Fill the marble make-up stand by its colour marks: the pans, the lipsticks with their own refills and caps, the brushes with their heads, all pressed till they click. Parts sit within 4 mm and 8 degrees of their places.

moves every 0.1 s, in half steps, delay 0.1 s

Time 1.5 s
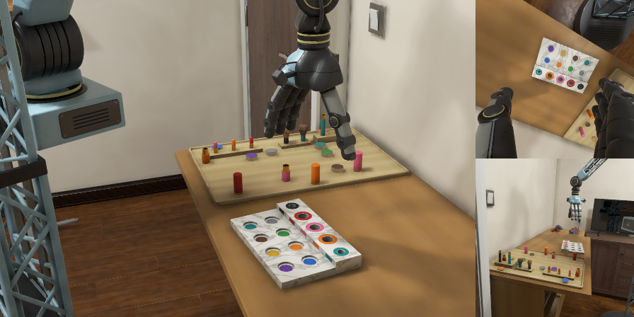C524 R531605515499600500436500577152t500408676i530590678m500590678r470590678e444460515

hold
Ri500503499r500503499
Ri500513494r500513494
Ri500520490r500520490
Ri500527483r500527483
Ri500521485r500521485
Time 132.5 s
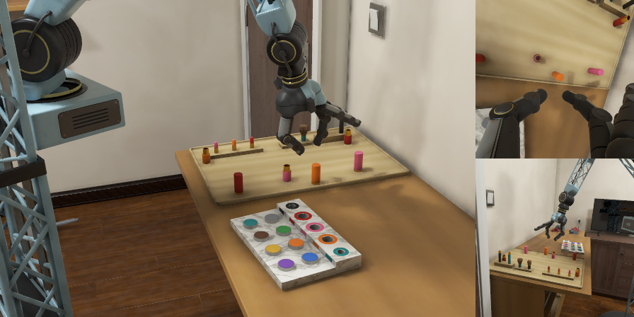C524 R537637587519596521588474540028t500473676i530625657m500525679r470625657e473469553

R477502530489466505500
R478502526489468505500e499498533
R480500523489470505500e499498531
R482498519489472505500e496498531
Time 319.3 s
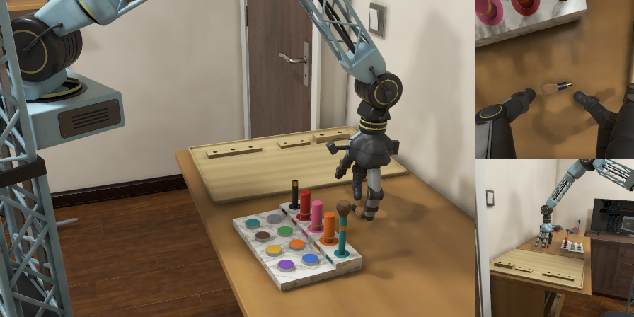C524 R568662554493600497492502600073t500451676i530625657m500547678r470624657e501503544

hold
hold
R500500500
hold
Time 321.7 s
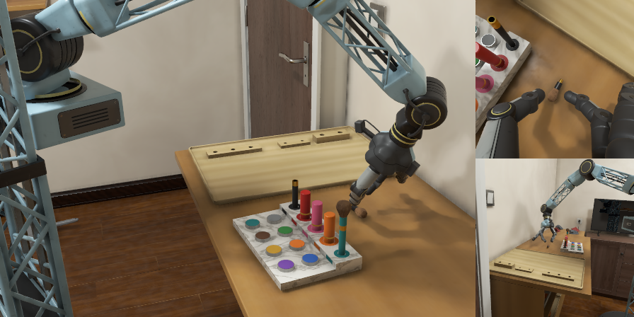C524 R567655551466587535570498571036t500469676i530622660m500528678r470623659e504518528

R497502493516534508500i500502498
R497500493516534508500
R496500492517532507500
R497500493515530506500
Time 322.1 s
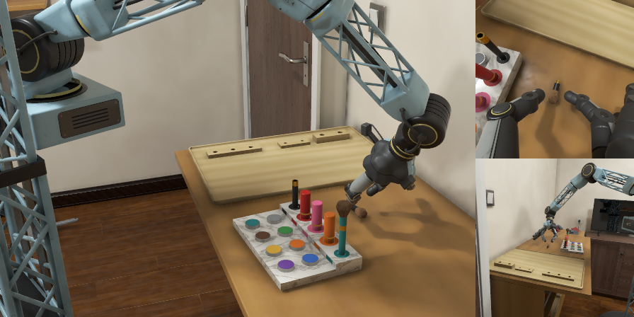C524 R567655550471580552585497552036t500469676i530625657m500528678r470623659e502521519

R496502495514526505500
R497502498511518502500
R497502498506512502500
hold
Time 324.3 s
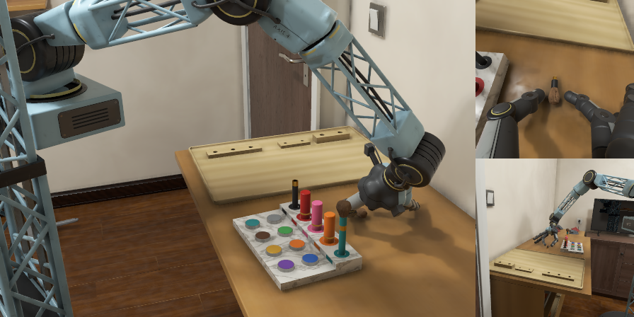C524 R567665550479573565594496534036t500469676i530625657m500528678r470623659e502530509

R500508500
hold
R500504500499500497500
Rt500503500m500497500r500502498
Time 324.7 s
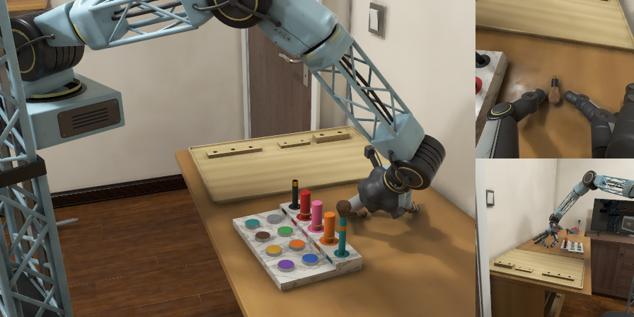C524 R567666550479573565594497534036t500469676i530625657m500528678r470623659e502532509

Rt500505500m500496500
Rm500496500
Rt500505500m500496500
Rt500505500m500496500
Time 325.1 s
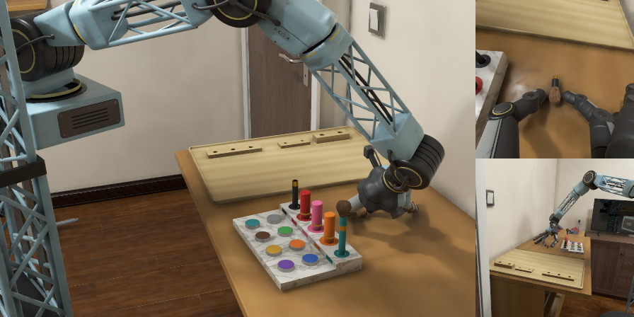C524 R567666550479573565594496534030t500471676i530625657m500525678r470622660e502531509

Rt500505500m500496500
Rt500506499m500496500
Rm500496500
Rt500506499m500496500
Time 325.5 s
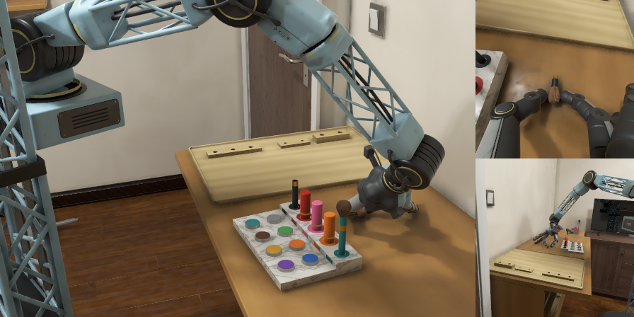C524 R567666550479573565594496534023t500474676i530625657m500520678r470622660e502531509

Rt500505500m500496500
Rt500501500m500499500
Rt500504499i500498502m500494498r500502498
Rt500507497i500493506m500489495r500498502
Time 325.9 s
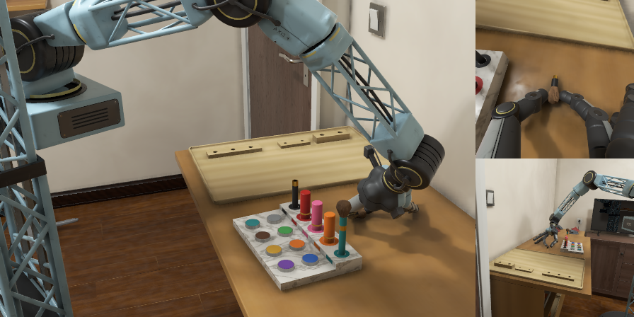C524 R567666550479573565594496534020t500475676i530625657m500519678r470622660e502531509

Rt500510496i500493506m500486494r500494505
Ri500492506r500492506
Rt500510497i500492506m500488496r500492506
Ri500492506r500493505
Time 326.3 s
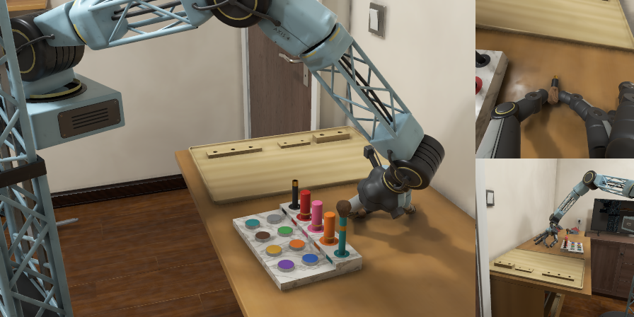C524 R567666550479573565594496534017t500476675i530616664m500516677r470615665e502531509

Ri500492505
Ri500492505r500496503
R499502502i500492505
R497496501i500492505r500497502
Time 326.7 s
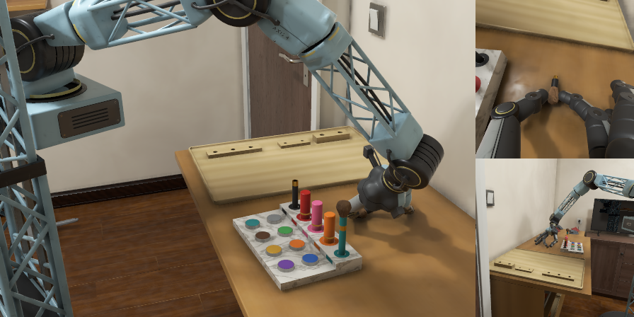C524 R567666550480573565594495534017t500476675i530607670m500516677r470611668e502531509

R497490501i500493504
R497486501
R499486502t500508497m500489496r500498501
R500486500t500505498i500498501m500494498r500498501
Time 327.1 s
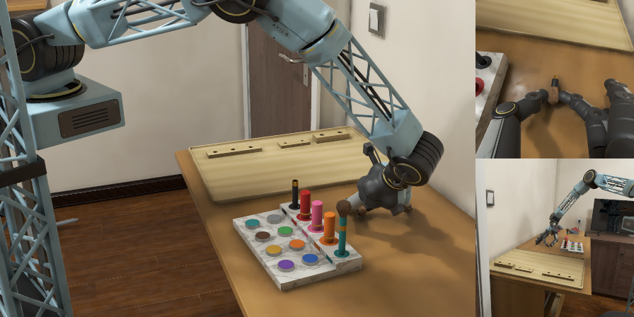C524 R567664550480573565594495534017t500476676i530599675m500517677r470608670e501530509

R500488500t500504499i500499500m500495499r500499500
R500492500i500501499
Ri500503498r500499500
Rm500494498r500498501
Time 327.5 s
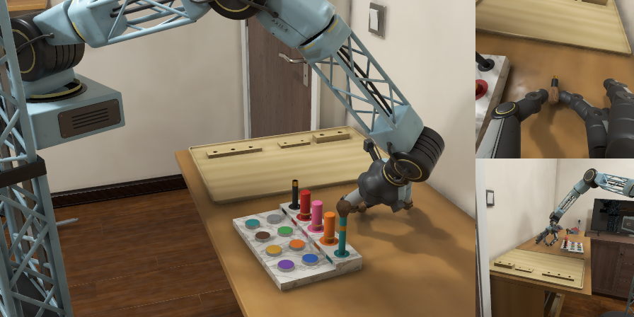C524 R567662550480573565594495534018t500476676i530599675m500518678r470606671e501528509

Ri500503499r500497501
R500494500
R500486500
R498470506498498499500
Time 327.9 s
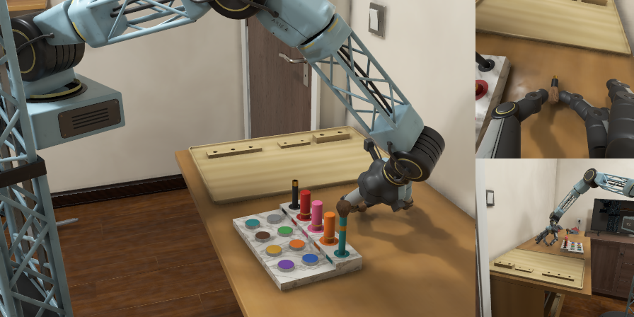C524 R567661550480573565594495534018t500476676i530602673m500518678r470603672e501528509

R494454515494496498500i500501499
R488446540486494495500
R479448568477488494500
R472454592471484490500t500505498i500498500m500492497r500499501
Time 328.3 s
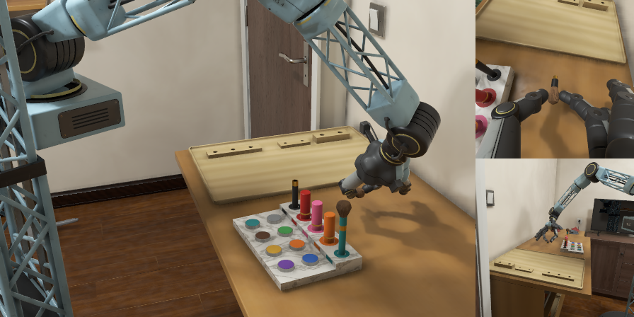C524 R565653555480578560593495537018t500476676i530603672m500518678r470603672e499518513

R471464601467482488500t500506498i500496502m500491496r500496502
R466470600466482486500t500507498i500495503m500490496r500494503
R466476600464482485500t500508498i500495503m500489496
R468480601465482484500t500509497m500487495r500496502e474432613
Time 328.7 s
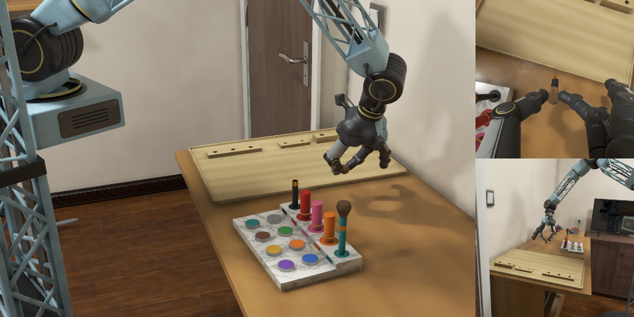C524 R559646574481590538587497549017t500476676i530599674m500517677r470598674e496499535

R467484603466482482500i500497501e473446590
R466486600469482482500t500510497m500486495r500498501e473456583
R467488603469482482500e473460593
R466492605469482479500e475468601
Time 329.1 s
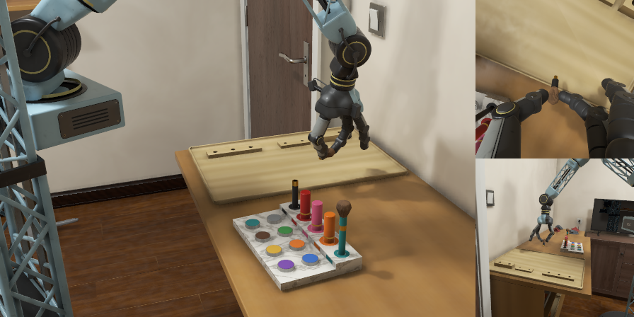C524 R552643593490598515580499560017t500477676i530595676m500517677r470596676e491487555

R465494602469482479500e472474609
R463496601470482477500e470480612
R463498601471482478500e468488616
R462502602472482477500e469496614
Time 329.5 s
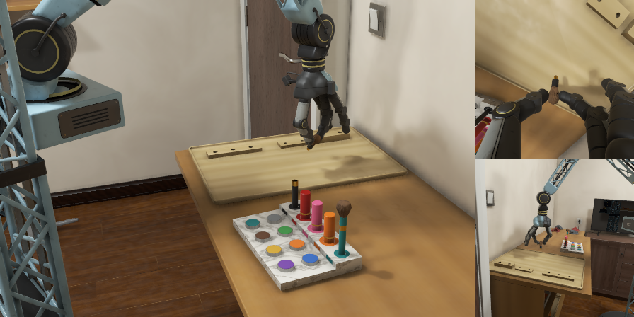C524 R545642614505600493572501569017t500477676i530595676m500517678r470595676e485482576

R463504601472482474500e471504611
R463504601472482474500e475512601
R463508598473482472500e483524593
R464512596475482473500e493536582
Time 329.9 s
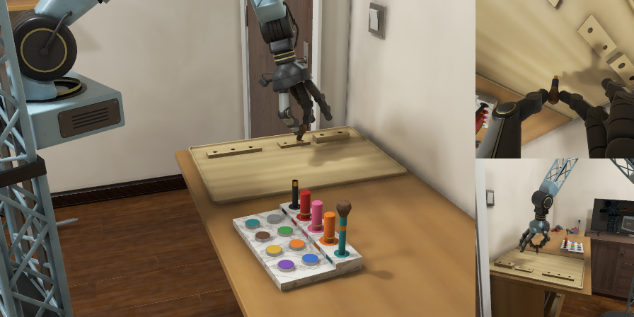C524 R538643633524594477563503578017t500477676i530595676m500517678r470595676e479482597

R467516591477482473500e495542583
R468518587479484474500e484544595
R469522578481486475500e472544602
R472526566483488479500
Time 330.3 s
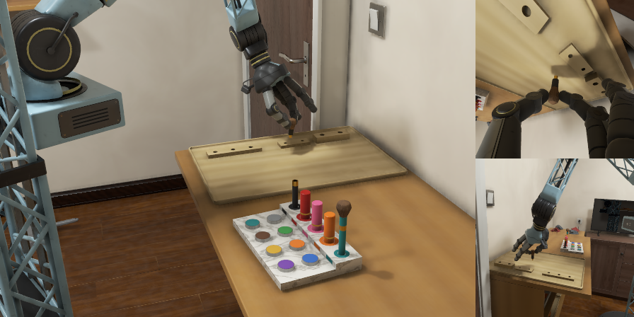C524 R532646652544584467554505584017t500477676i530595676m500517678r470595676e477489614

R484528545488492485500
R490524525494494491500t500508497i500499500m500488495r500499501
R496516509t500505498m500492497
R498508503t500504499i500502499m500494498r500501499
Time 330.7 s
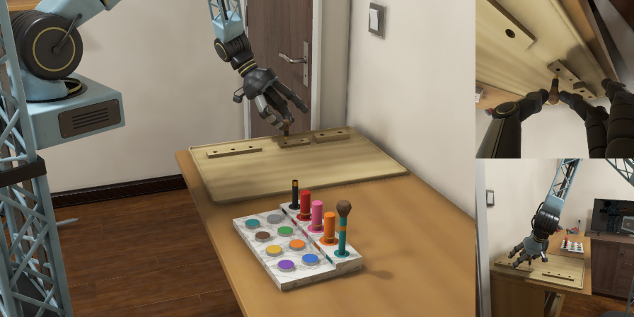C524 R528650660553577464550506586017t500477676i530594676m500517678r470595676e473497629

Ri500505498r500504498
Ri500506498r500506497
Ri500505498
hold
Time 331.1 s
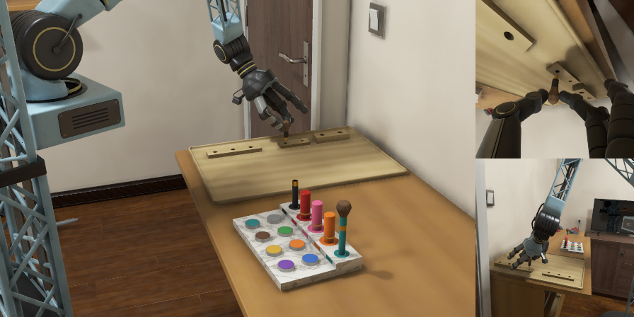C524 R528651660554577464550506587018t500476676i530600674m500517678r470599674e473498630

Ri500502499m500494498r500502499
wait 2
R499504504497500498500
R496508509492500497500
R494510508
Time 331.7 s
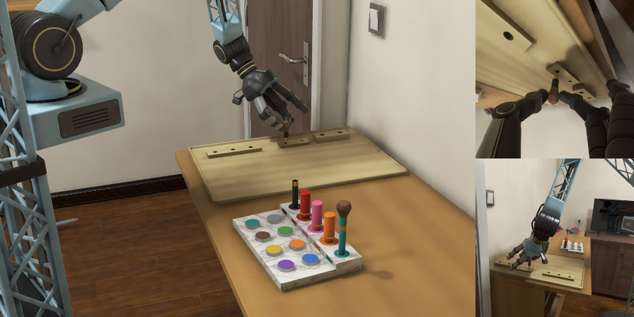C524 R528652661554576463550507587018t500476676i530602673m500517678r470601673e472499631

R498508503
R501506498
R500508500
R499508502
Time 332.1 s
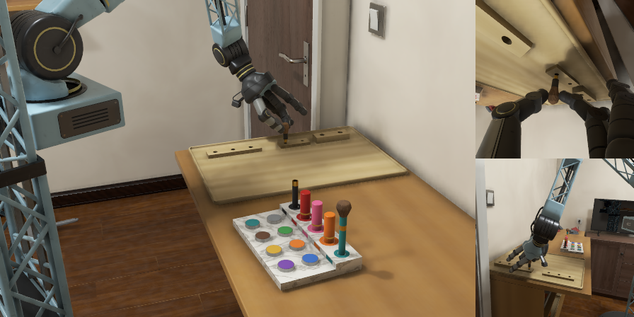C524 R528653661554575462550508586018t500476676i530602673m500517678r470601673e472501633

R500508500
R501508498
R501508498
hold
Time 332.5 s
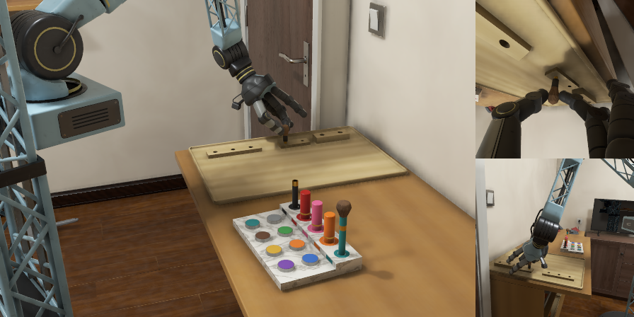C524 R528655661554575462550508586018t500476676i530602673m500517678r470601673e473503634

R500500500
hold
hold
Rt500502499m500497499
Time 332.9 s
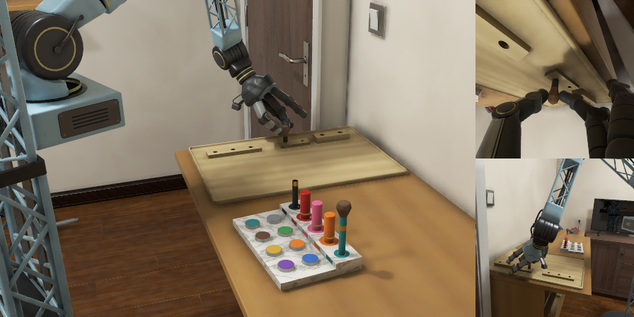C524 R528655661554575462550508586018t500476676i530602673m500517678r470601673e473503634

Rt500501500m500499500
R500498500t500499500m500501500
Rt500499500
Rt500499500m500501500
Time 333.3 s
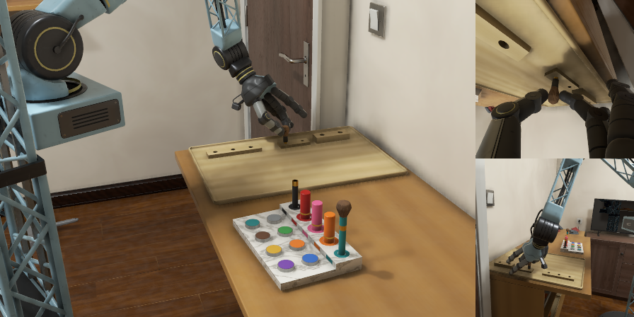C524 R528655661554575462550508586020t500475676i530602673m500519678r470601673e473503634

Rt500498500m500501500
Rt500495500i500501499m500505500r500502499
Rt500492500i500512493m500510500r500512493
Rt500490500i500516489m500512500r500516490
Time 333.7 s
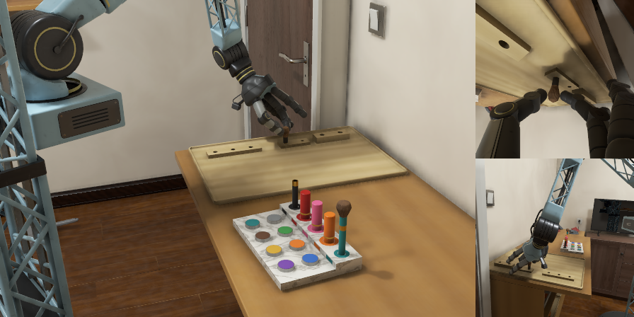C524 R528655661554575462550508586026t500472676i530603672m500522678r470603673e473503634

Rt500494500i500516489r500516489
Ri500511491m500505500r500511491
Ri500507494r500507494
Ri500504496r500505496
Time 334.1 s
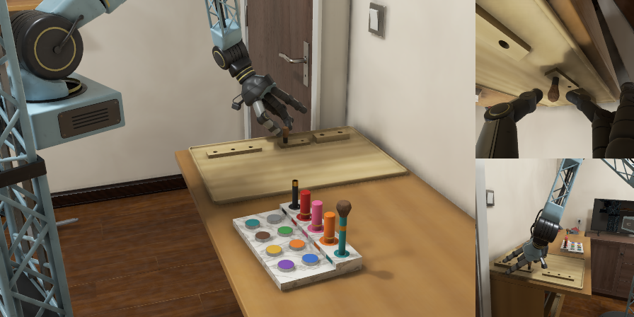C524 R528655661554575462550508586044t500465676i530621660m500532678r470620660e473503634

hold
hold
hold
hold
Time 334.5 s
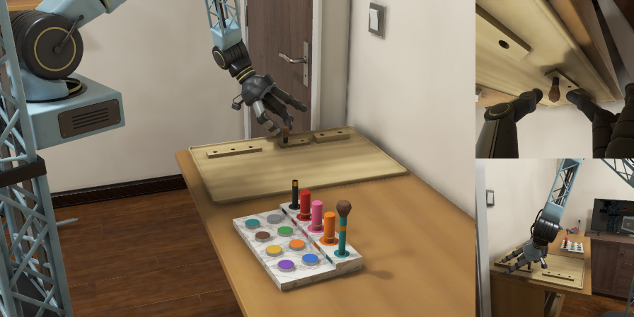C524 R528655661554575462550508586044t500465676i530624657m500532678r470625657e473503634

Ri500501500
hold
hold
hold
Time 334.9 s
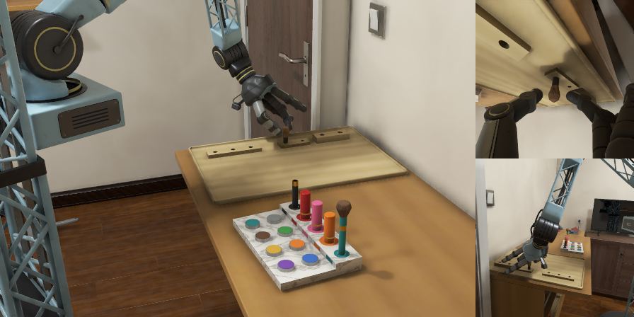C524 R528655661554575462550508586044t500465676i530625656m500532678r470625657e473503634

hold
hold
hold
hold
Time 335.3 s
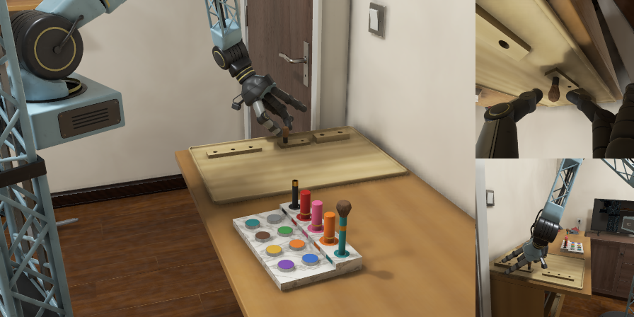C524 R528655661554575462550508586044t500465676i530625657m500532678r470625657e473503634

hold
hold
hold
hold
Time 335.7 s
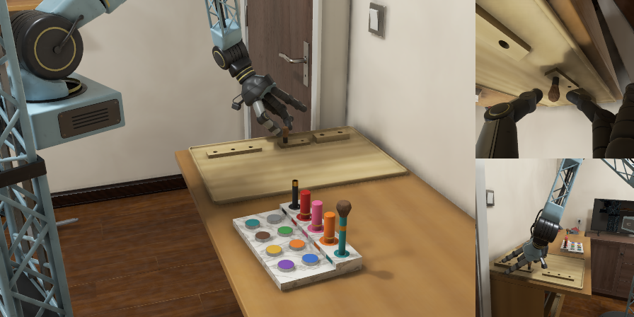C524 R528655661554575462550508586044t500465676i530625657m500532678r470625657e473503634

hold
hold
hold
hold
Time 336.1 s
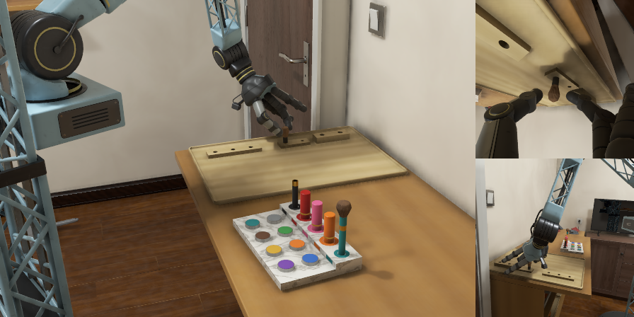C524 R528655661554575462550508586044t500465676i530625657m500532678r470625657e473503634

hold
hold
hold
hold
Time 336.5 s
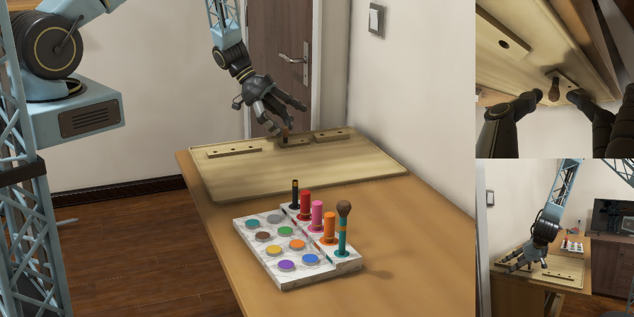C524 R528655661554575462550508586044t500465676i530625657m500532678r470625657e473503634

hold
hold
hold
hold
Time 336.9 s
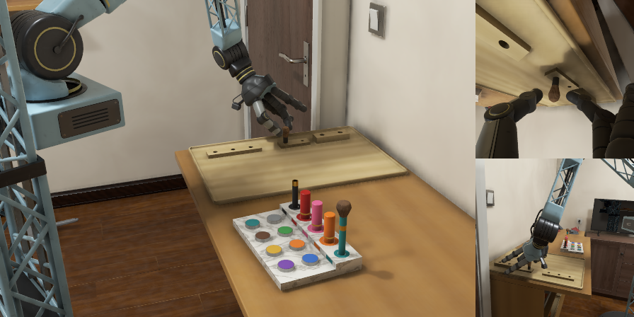C524 R528655661554575462550508586044t500465676i530625657m500532678r470625657e473503634

hold
hold
hold
hold
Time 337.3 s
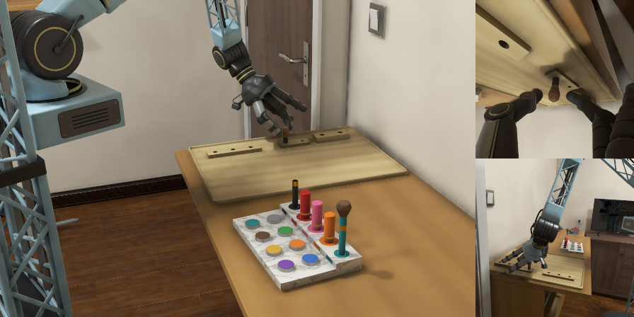C524 R528655661554575462550508586044t500465676i530625657m500532678r470625657e473503634

hold
hold
hold
hold
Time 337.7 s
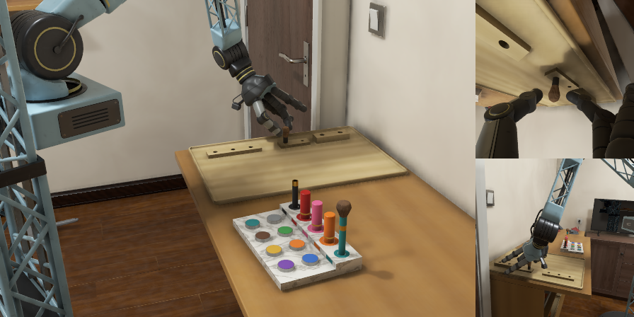C524 R528655661554575462550508586044t500465676i530625657m500532678r470625657e473503634

hold
hold
R500492500
R500482500
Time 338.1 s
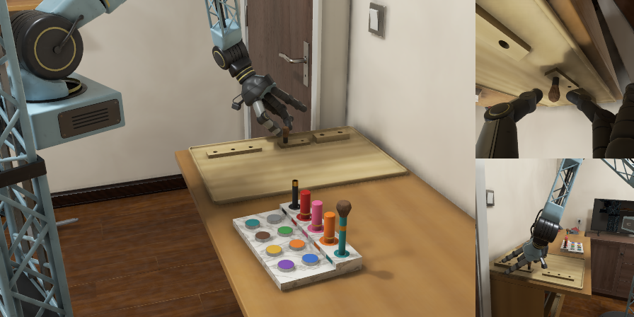C524 R528655661554575462550508586044t500465676i530625657m500532678r470625657e473503634

R500464500
R501450498501500503500e495464472
R502446497508500510500e504450447
R504452493517502518500t500503500m500498500
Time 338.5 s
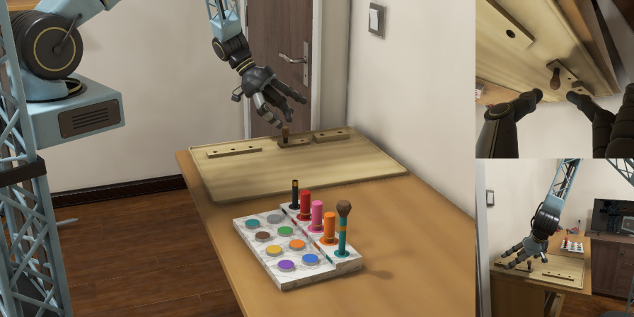C524 R528647662554576462549508587044t500465676i530625657m500532678r470625657e471498632

R507466493525502524500t500503499i500499501m500497499
R506478494528502526500t500506498i500497503m500492498r500498502
R506486494527500528500t500502500i500499500m500499500r500500499
R507490493527500528500t500504499i500499500m500495499r500499501
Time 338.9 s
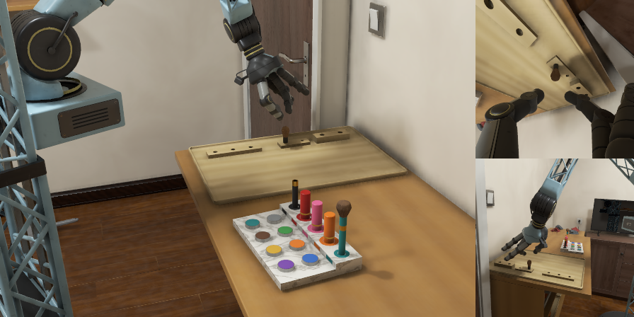C524 R529641661540588475549502587036t500469675i530623658m500528677r470624658e475488616

R507494493529502529500t500499501i500502498m500502501r500502498
R507498493530502527500
R507504493528502526500r500503497e552514398
R507508493528500526500r500503497e557526398
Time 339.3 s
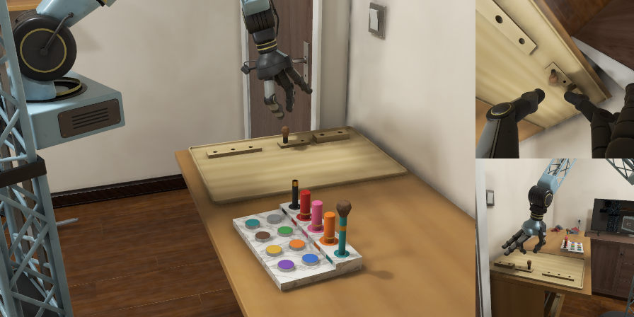C524 R529640660523597492550495586037t500469676i530625657m500529678r470623659e482485599

R507514493525500524500e553534408
R506518494521500519500
R501524498513502513500
R501526498507502507500
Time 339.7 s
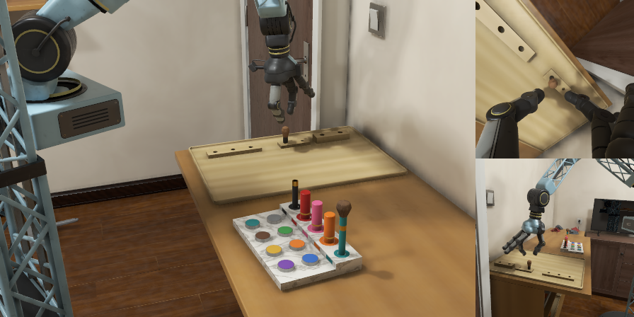C524 R530643659508599507551490585037t500468676i530625657m500529678r470622659e492491582

R500520500
R500512500
hold
hold
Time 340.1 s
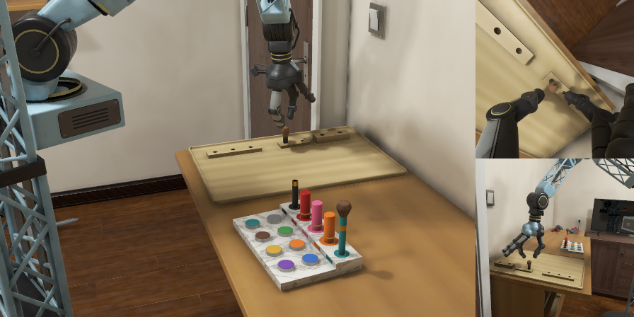C524 R530647659506599509552489585038t500468676i530625657m500529678r470622659e495494580

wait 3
R498506499500498500500
R497516501502498501500
R497534501
R499548502
